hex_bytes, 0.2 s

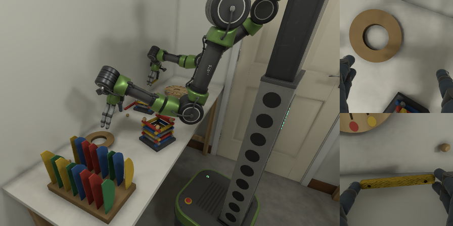R -97 511 1372, -15 99 7, -37 0 -93, 117, tips 0 -67 145, 12 68 147, -12 66 147. L -241 477 772, -17 98 6, 25 -1 97, 126, tips 0 75 145, 12 -74 146, -12 -74 147. Base. Camera 1381, 3 50 87, 100 -5 0

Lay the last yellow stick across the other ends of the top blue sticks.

82BA816C8811810824302800800800800800800800800800800800800800800800000800800800800800800800800800800800800
